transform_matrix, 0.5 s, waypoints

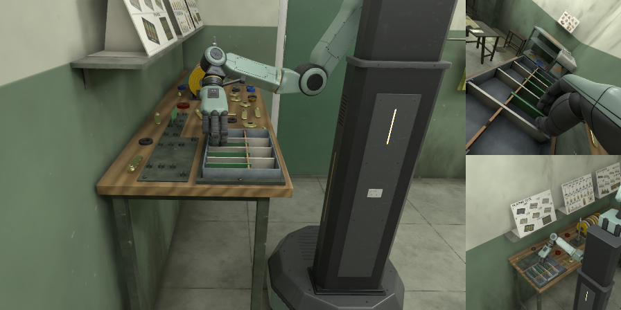R -164 510 37, -10 -1 -99, -99 -2 10, 15, tips 19 39 148, 31 73 150, 7 75 150, -14 48 80. Base. Camera -1053 483 407, 90 -2 -43, -1 -100 2
matrix: 0.025 -0.995 -0.099 -0.164 -1.000 -0.023 -0.014 0.510 0.011 0.100 -0.995 0.037; gripper: 0.015; thumb: 0.019 0.039 0.148; index: 0.031 0.073 0.150; middle: 0.007 0.075 0.150; ring: -0.014 0.048 0.080
base: 0.000 0.000 0.000

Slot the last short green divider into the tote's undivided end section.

matrix: -0.177 -0.975 -0.134 -0.096 -0.982 0.184 -0.042 0.544 0.066 0.125 -0.990 0.071; gripper: 0.014; middle: 0.008 0.074 0.150
base: 0.000 0.000 0.001
